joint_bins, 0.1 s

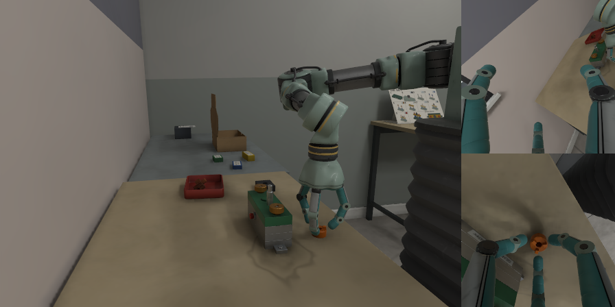R joints 83 30 -100 115 -131 96 128, 419 -106 29, 0 0 -100, -32 95 0, 41, tips 0 -29 146, 24 14 146, -25 14 147. L joints -20 61 41 138 -97 44 -124, 417 309 325, 79 -61 -11, -61 -76 -21, 142, tips 0 82 147, 71 -41 147, -71 -41 147. Torso joints 422. Base. Camera 725 465 337, -18 -96 -23, -98 19 -2

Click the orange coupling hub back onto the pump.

127 128 128 128 127 127 128 74 128 128 128 128 128 128 128 128 128 128 128 128 128 128 128 128 255 128 128 128 128 128 128 128 128 128 128 128 128 128
